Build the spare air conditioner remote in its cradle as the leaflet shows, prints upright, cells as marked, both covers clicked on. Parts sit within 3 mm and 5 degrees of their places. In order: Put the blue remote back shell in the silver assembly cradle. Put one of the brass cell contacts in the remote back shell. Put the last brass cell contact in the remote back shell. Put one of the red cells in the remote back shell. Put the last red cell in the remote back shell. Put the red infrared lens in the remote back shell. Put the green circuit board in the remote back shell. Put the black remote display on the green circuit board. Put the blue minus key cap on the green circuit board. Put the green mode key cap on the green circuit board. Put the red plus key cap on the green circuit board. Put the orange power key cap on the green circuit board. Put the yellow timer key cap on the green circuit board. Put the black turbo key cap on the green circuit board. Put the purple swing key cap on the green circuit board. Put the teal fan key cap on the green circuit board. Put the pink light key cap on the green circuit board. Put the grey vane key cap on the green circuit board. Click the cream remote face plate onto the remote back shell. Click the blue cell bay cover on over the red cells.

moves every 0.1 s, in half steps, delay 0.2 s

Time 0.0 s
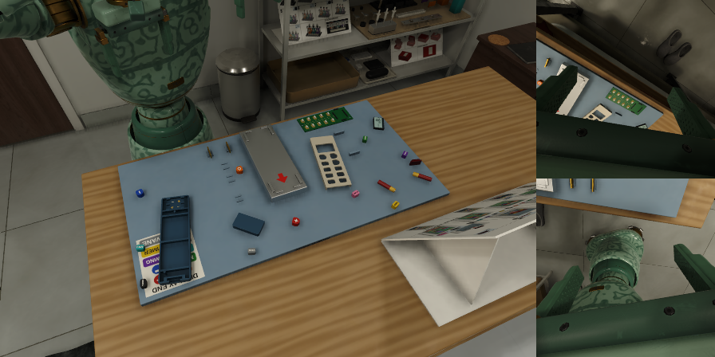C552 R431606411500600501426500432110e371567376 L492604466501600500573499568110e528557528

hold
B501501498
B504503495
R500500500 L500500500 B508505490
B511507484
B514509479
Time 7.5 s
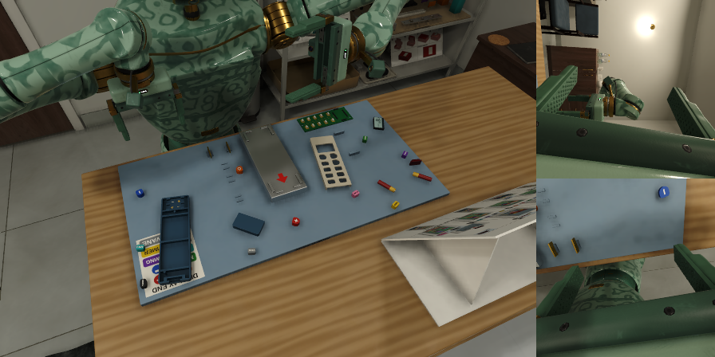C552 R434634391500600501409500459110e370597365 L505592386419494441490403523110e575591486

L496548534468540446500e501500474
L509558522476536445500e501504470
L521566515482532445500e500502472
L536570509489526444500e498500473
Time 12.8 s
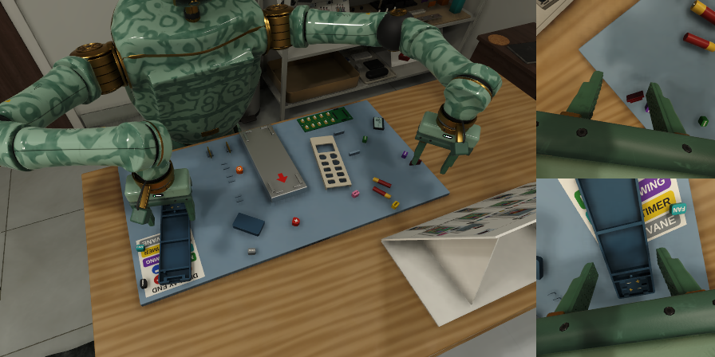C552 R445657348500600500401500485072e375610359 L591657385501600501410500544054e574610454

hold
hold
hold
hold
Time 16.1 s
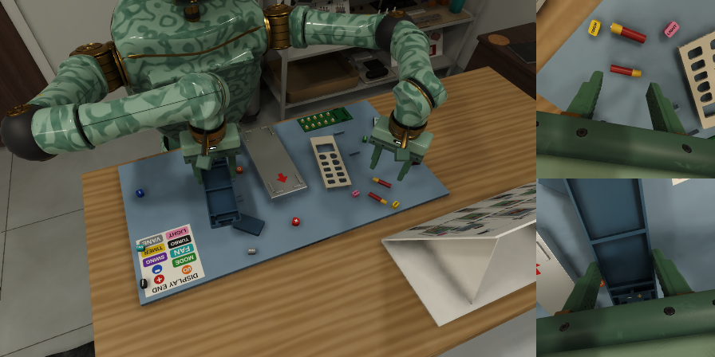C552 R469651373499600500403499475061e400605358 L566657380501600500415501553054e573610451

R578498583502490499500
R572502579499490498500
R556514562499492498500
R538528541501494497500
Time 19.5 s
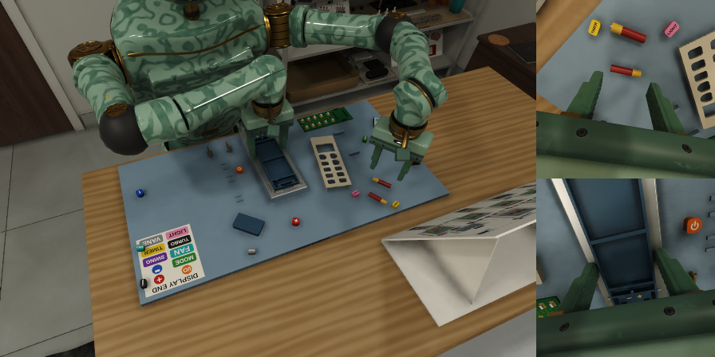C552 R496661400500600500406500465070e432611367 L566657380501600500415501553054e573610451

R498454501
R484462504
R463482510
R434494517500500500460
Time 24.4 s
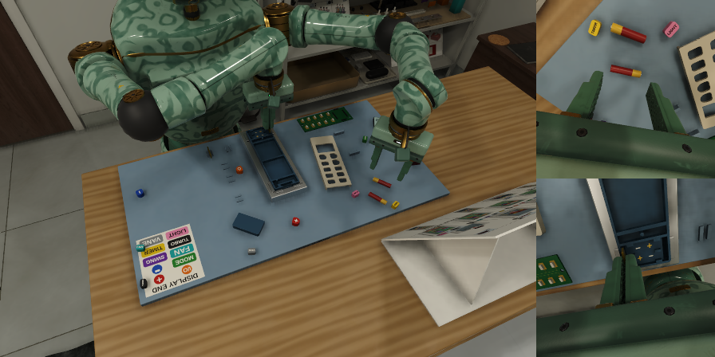C552 R496656416499600500407499464003e440608373 L566657380501600500415501553054e573611451

R499506503
R500506500
R500506500
hold
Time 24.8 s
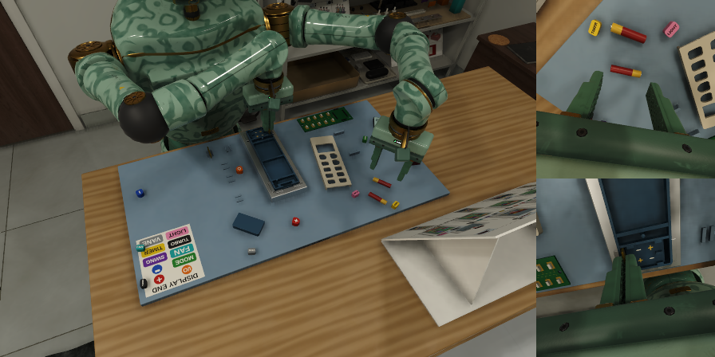C552 R496657416499600500407499464003e440609373 L566657380501600500415501553054e573611451

hold
R498500501
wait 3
R499500503500500500514
R499500503500500500506
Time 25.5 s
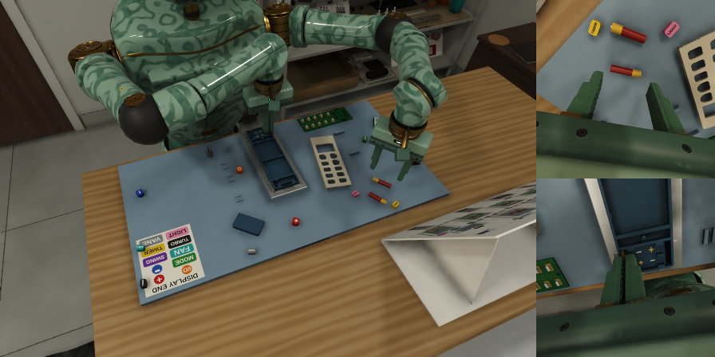C552 R496658416499600500407499464003e440610373 L566657380501600500415501553054e573611451

hold
R500498500
R500490500
R498476501
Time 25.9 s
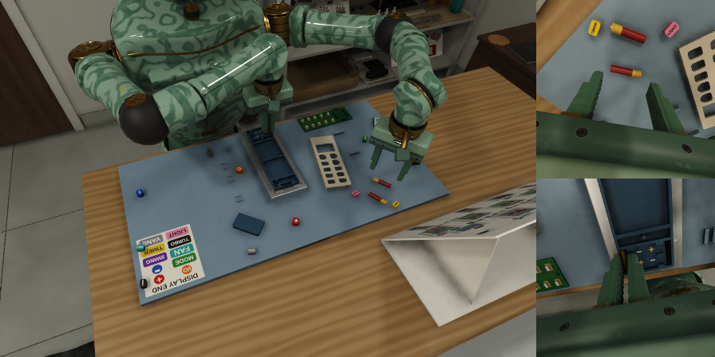C552 R496659416499600500407499464008e440610373 L566657380501600500415501553054e573611451

R498468501
R498468501
R487476494
R465488488
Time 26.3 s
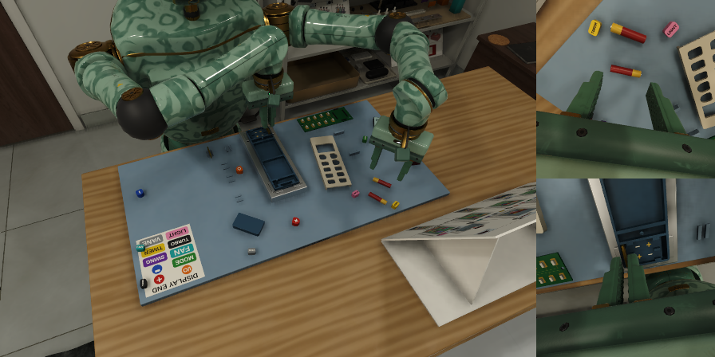C552 R496654416499600500407499464008e440607373 L566657380501600500415501553054e573611451

R436496478500500500506e449508464
R407498466e423514451
R389500458e400512447
R381500454e387510452
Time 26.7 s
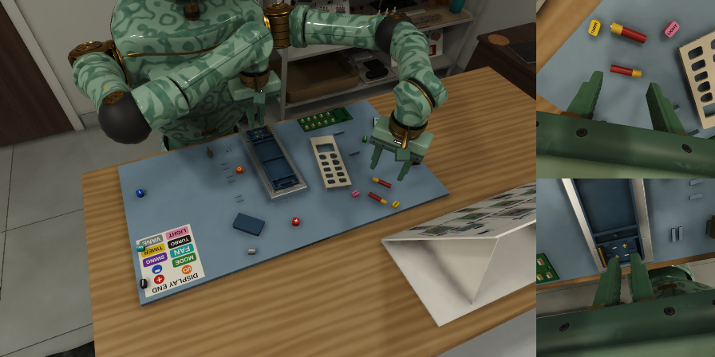C552 R486651413500600500407500464014e434606369 L566657380501600500415501553054e573611451

R394504460
R422508471
R450514483
R478518494
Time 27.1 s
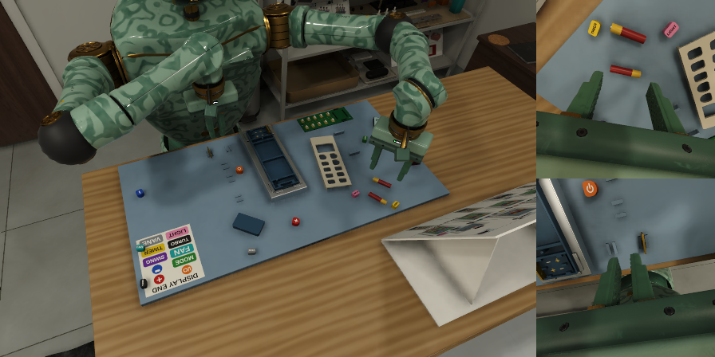C552 R463652404501600500407501464014e411609359 L566657380501600500415501553054e573611451

R493516498
hold
R499500503500502500500
hold
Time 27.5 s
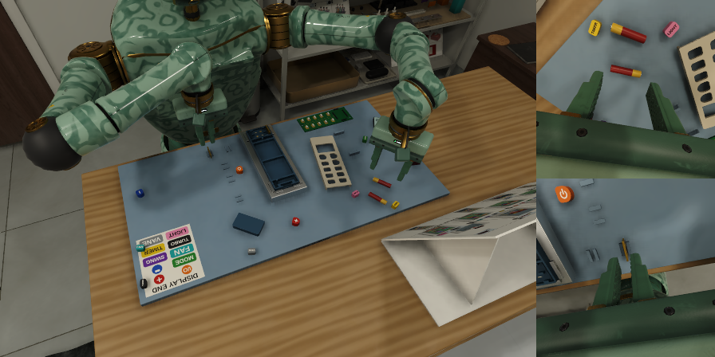C552 R459655402500600500407500464014e404611358 L566657380501600500415501553054e573611451

hold
R500510500
R500520500
R501528502
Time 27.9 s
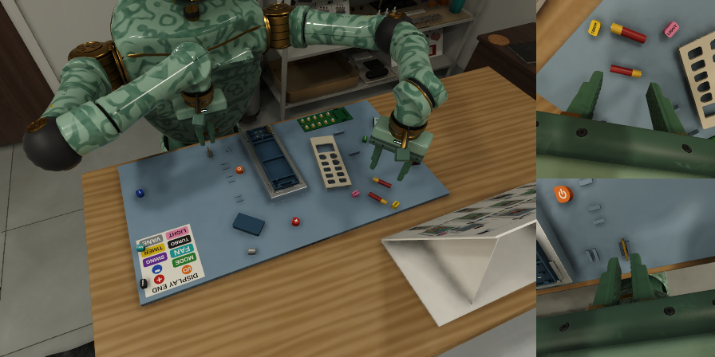C552 R459656402500600500407500464014e404611358 L566657380501600500415501553054e573611451

R499530503
R499526503
R500518500
R500510500
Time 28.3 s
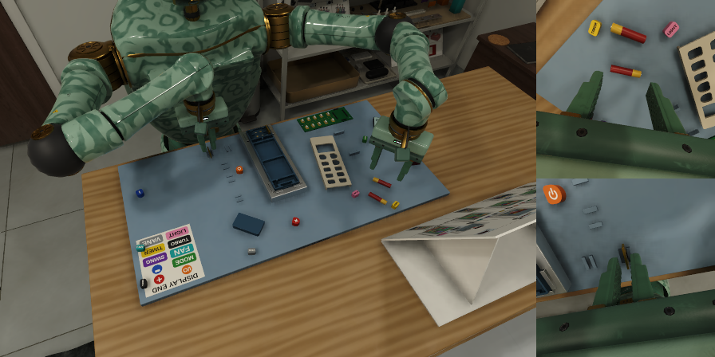C552 R459662402499600500407499464014e404615357 L566657380501600500415501553054e573611451

R499506503
R499502503
hold
R500498500500500500487
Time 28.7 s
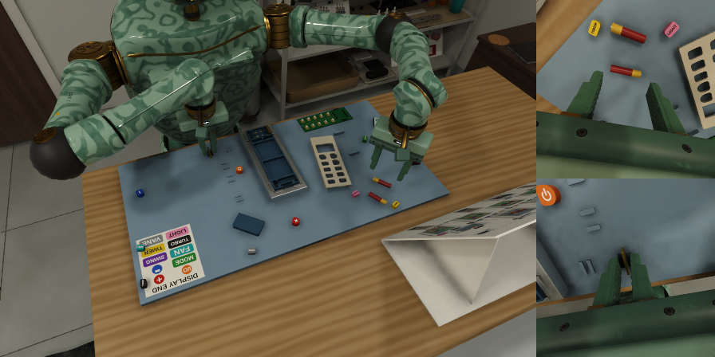C552 R459664402499600500407499464014e404616357 L566657380501600500415501553054e573611451

hold
hold
hold
R498496501
R498484501
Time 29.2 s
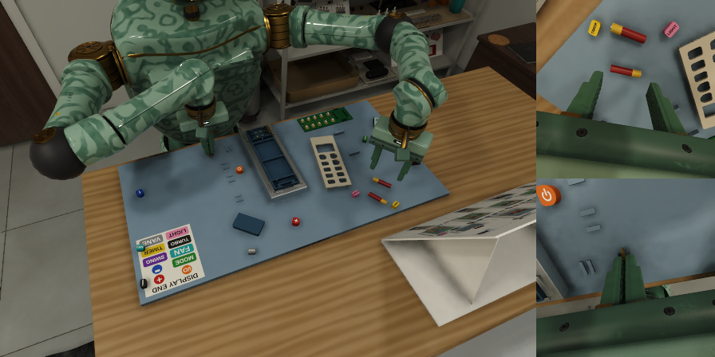C552 R459664402499600500407499464003e404616357 L566657380501600500415501553054e573611451

R501468502
R501446502
R503432501e505464507
R516448507
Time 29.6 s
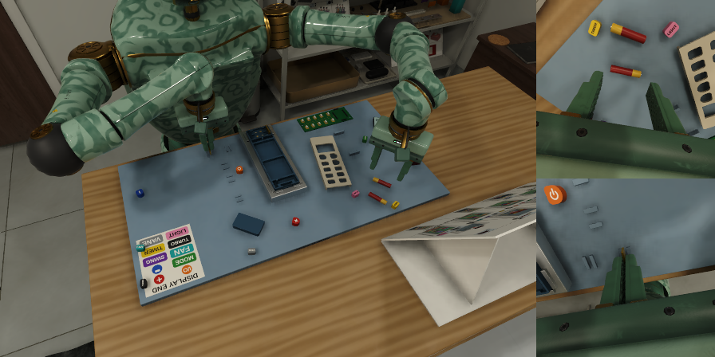C552 R459659402500600500407500464003e404614357 L566657380501600500415501553054e573611451

R534472515
R556488523
R574496529
R582500532
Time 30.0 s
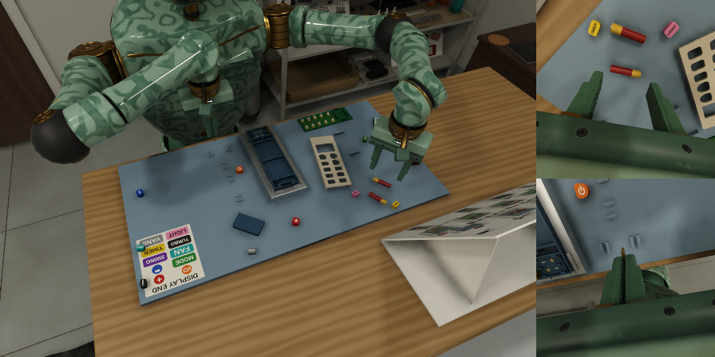C552 R464650404499600500407499464003e408608359 L566657380501600500415501553054e573611451

R579502531
R559510524
R538518515
R518522508
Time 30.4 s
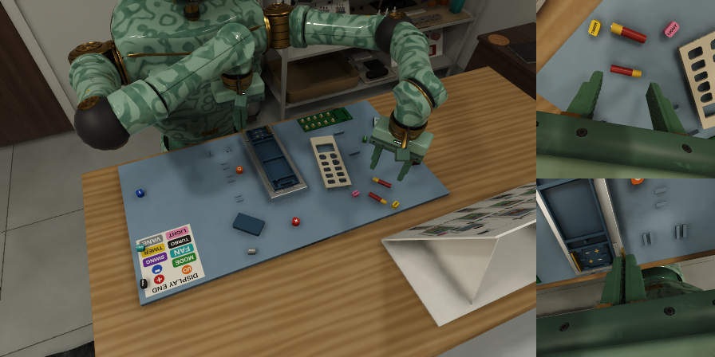C552 R481650410499600500407499464003e425605365 L566657380501600500415501553054e573611451

R506522504
R499514503
hold
hold
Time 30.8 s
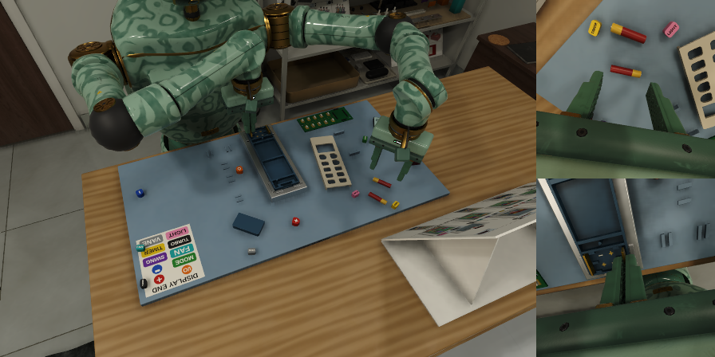C552 R485655411499600500407500465003e430608367 L566657380501600500415501553054e573611451

hold
R501502502 L500510500
R501504502 L501520502
R499506503 L501528502500498500500
R498506501e502512499 L500530500
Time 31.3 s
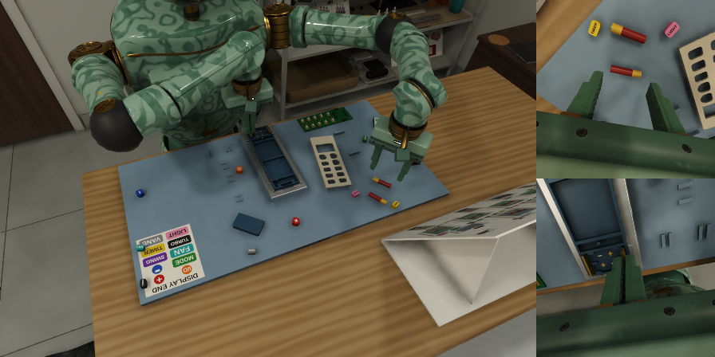C552 R484655412500600500407500464003e430608366 L566658380501600500415501553054e573611451

R498508501 L498526501
R500508500 L499518503
R501506502 L499512503
R499506503
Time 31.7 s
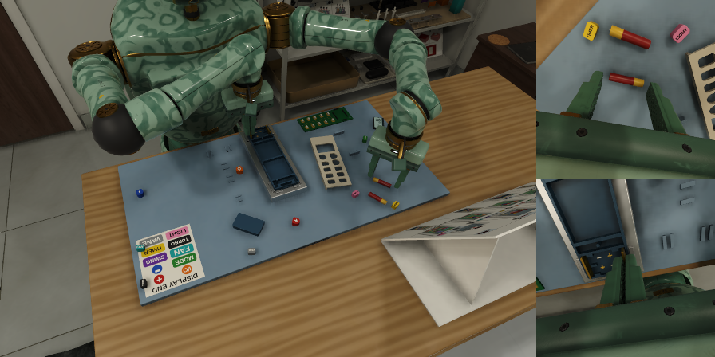C552 R484657412499600500407500464003e430610366 L566664380501600500415501552054e574614451

R498504501 L500500500
hold
hold
hold
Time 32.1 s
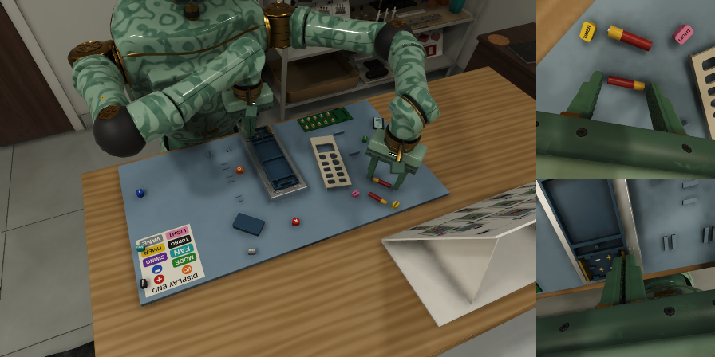C552 R484659412499600500407499464003e430611366 L566666380501600500415501552054e574615451

R498498501500500500514 L498498501500500500482
R498498501500500500506
hold
R501500502
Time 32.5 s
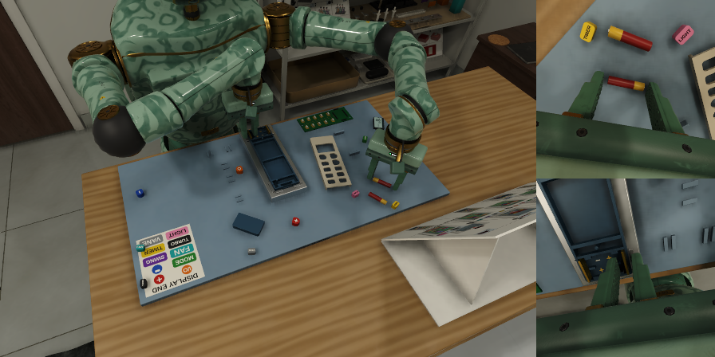C552 R484658412499600500407499464014e430611366 L566666380501600500415501552044e574615451

R501492502 L501490502
R498476501 L501476502
R498466501 L499454503500500500490
R498468501 L497434503
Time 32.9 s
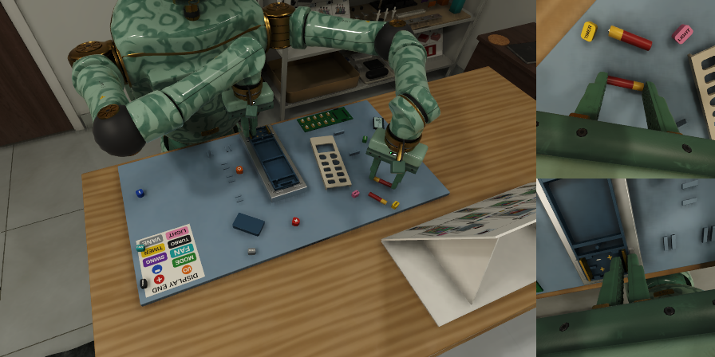C552 R484657412499600500407499464008e430611366 L566665380501600500415501552043e574615451

R489478494500506500500 L486438508500496500500
R472490483500516500500 L464460516500488500500
R448496467500532500519 L434480530500476500500
R425498450500546500500e419518463 L405492544502466499500
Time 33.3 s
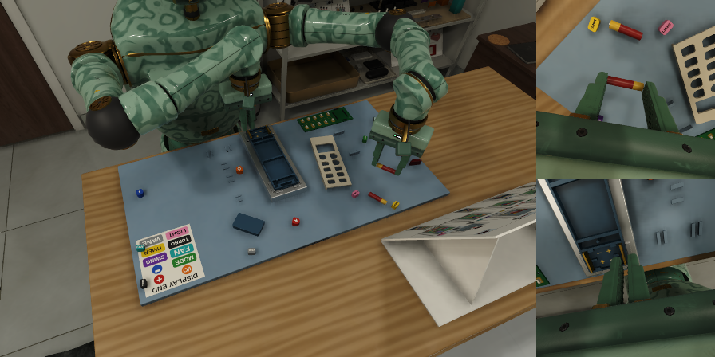C552 R483652411500600500405500468008e429607366 L564653381501600500413501550043e573609451

R409498439500554500500e397522463 L386498554502460499500
R403500433500560500500e386518472 L378502556503458501500
R401500434499562503500e376514480 L377500559501456502500
R401500434499562503500e374516491 L375502560501456502500
